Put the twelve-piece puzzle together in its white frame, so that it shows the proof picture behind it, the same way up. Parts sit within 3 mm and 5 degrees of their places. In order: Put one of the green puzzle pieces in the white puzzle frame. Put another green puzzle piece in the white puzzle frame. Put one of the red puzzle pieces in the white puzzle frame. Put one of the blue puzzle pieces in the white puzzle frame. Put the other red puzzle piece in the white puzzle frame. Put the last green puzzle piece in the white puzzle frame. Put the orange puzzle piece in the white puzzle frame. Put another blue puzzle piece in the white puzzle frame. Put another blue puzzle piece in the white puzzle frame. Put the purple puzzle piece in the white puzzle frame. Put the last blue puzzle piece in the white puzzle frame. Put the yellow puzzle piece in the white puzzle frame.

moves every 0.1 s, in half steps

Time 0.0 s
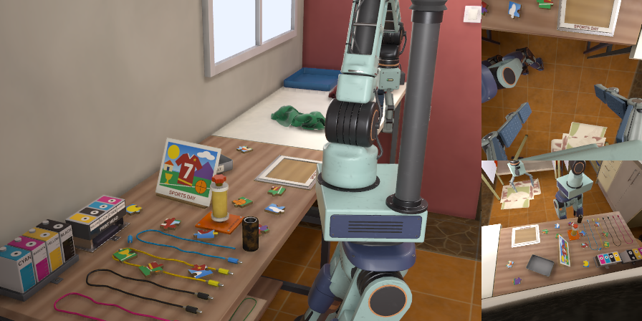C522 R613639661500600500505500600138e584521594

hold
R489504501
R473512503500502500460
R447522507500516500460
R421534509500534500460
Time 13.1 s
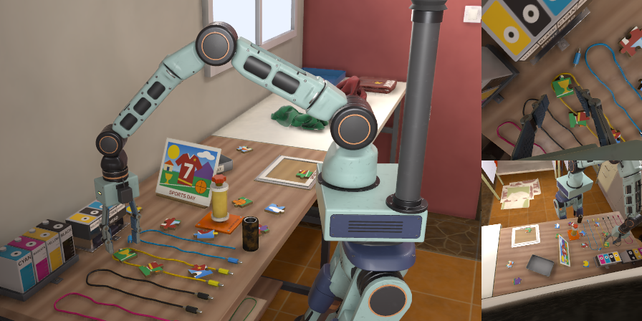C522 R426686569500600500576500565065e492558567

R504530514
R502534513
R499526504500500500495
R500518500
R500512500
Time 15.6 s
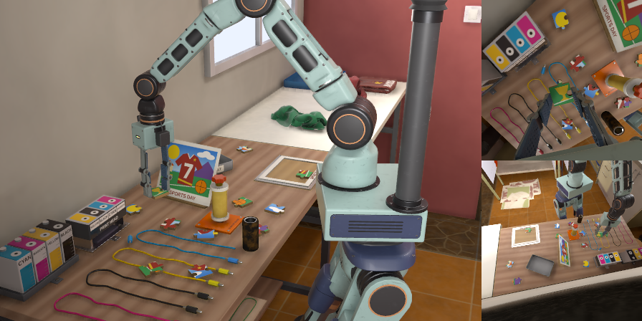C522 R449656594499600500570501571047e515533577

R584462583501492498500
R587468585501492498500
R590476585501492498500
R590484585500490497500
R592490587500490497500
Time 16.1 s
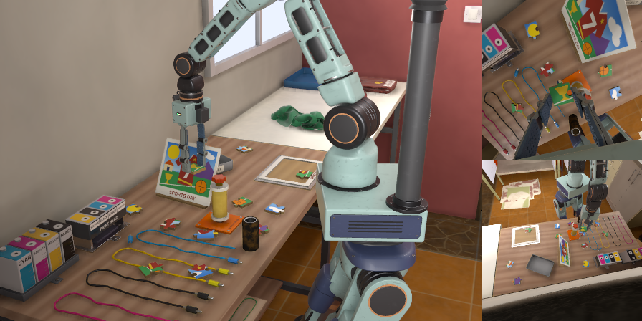C522 R473649617500600500564500577047e532524583

R593494588501490498500
R590500585501492498500e542494528
R593506588501492498500
R592512587501490498500
R592514584500490500500
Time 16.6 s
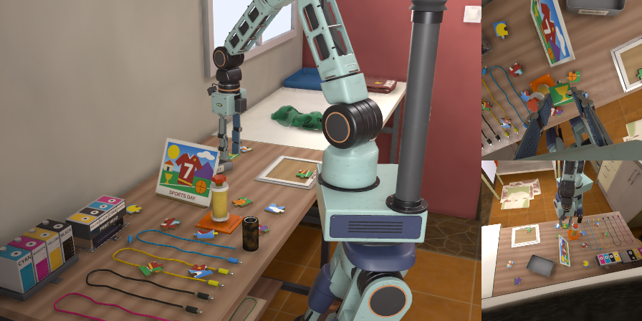C522 R498650640500600500557500582047e543523591

R590520582501492498500
R590524582501492498500
R590530582501490498500
R590532582501490498500
R590538582501492498500
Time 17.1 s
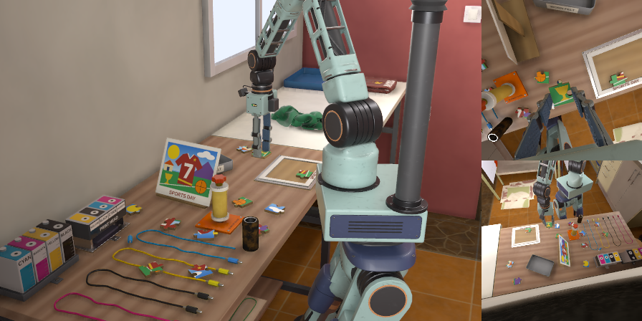C522 R522658663500600500550500587047e549527604

R590544580501492498500
R585550576503492500500
R584556574503492500500
R581564572502494501500
R577570566500494500500
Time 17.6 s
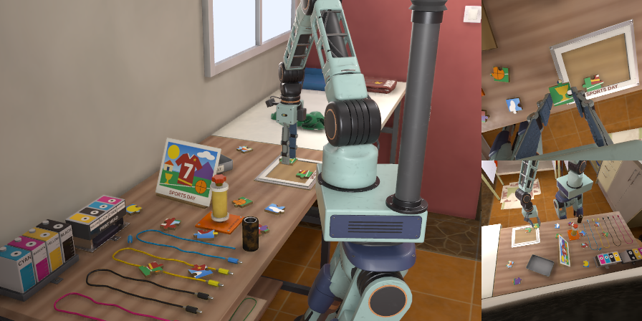C522 R545673683500600499544501590047e557539622

R561570552501496498500
R544566538504496498500
R525552524
R509536511
R503518503500500500500
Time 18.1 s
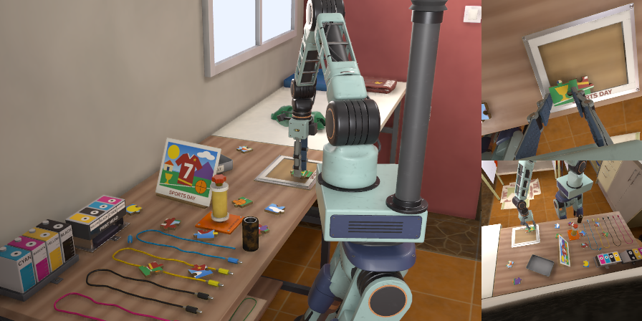C522 R554688691500600500541499591047e561551633

R500506500
hold
hold
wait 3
R501508498
R501514498
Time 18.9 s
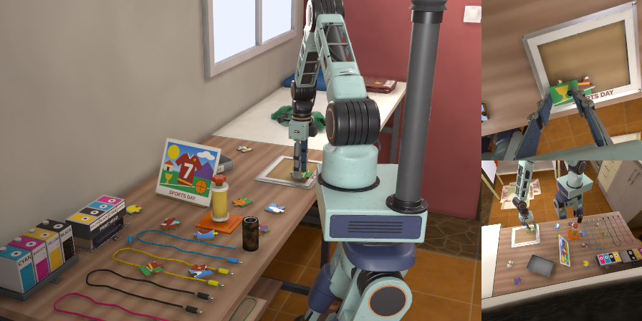C522 R554689691500600500541500591047e561552634

R501514498
R502510501
R502508501
R502506501
hold
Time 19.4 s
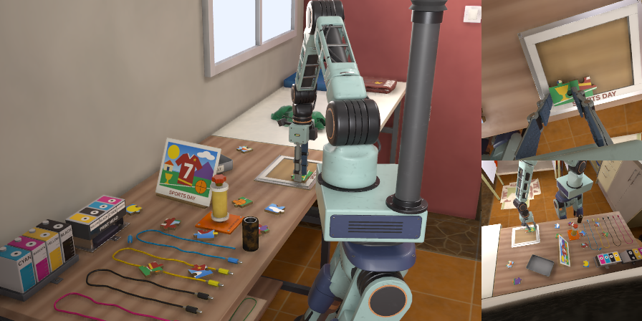C522 R554691691500600500541500591047e562554635

R499502502
hold
R500500500
hold
hold
hold
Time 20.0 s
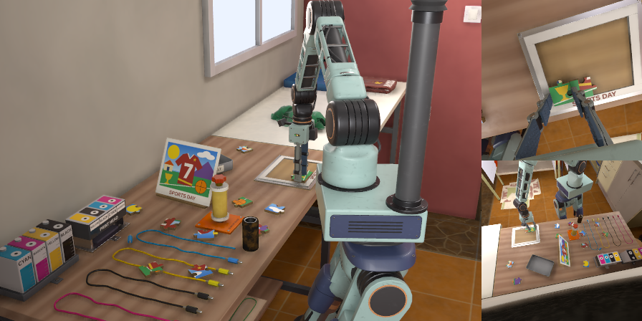C522 R554691691500600500541500591047e562554635

R501500498500500500518
hold
hold
hold
hold
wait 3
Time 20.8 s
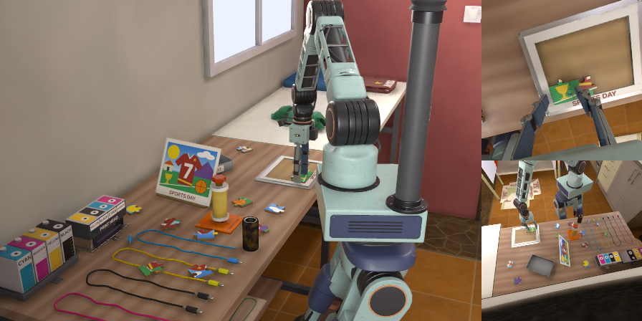C522 R554691691500600500541500591065e562554635

R495482496500498500500
R489462488500496500500
R472440465500488500500
R453430444500480500500
R435428431500474500500
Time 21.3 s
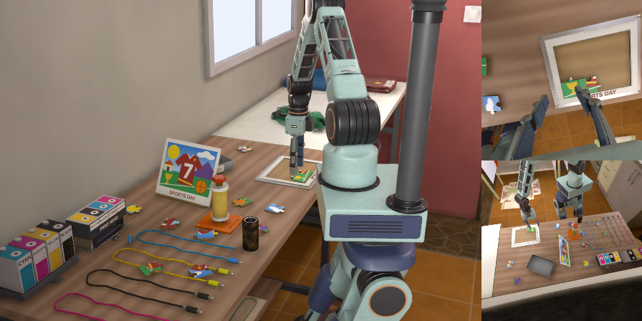C522 R548680684500600501533499594065e560543627

R426436426498468499500
R422442425497466500500
R418444424497464500500
R416448426498462499500
R413450426500460500500
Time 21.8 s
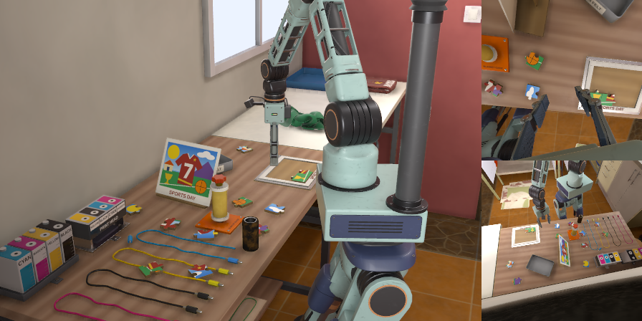C522 R527664663500600501501499600065e554529609

R412454427499458502500
R411458429497458500500
R405462429497456500500
R404464428497456500500
R404468431499456502500
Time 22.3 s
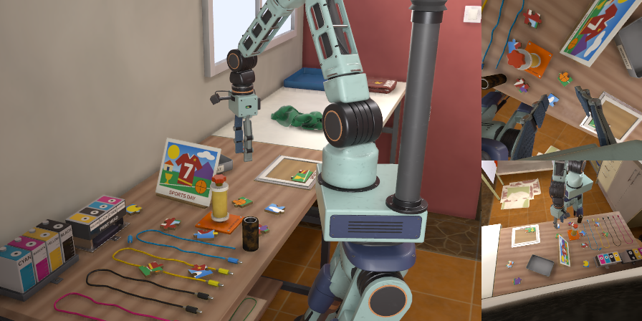C522 R503652644500600501462500592065e549524597

R401476431499456502500e478500489
R395486431500456500500e469508500
R397496436500458500500
R396510437499458502500
R397526438499460502500
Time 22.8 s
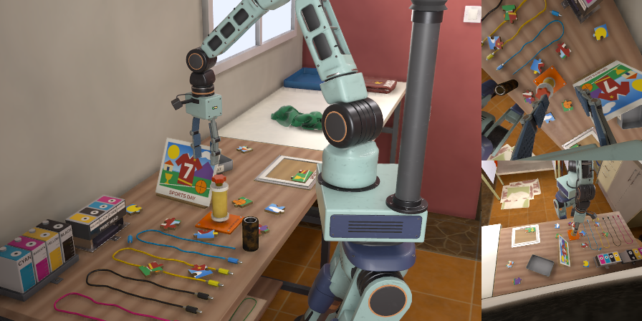C522 R475649625500600501428500569065e539527597

R404550446499462502500
R414574456500464500500
R435594468500466500500
R451608477500468503500
R471604488500476503500
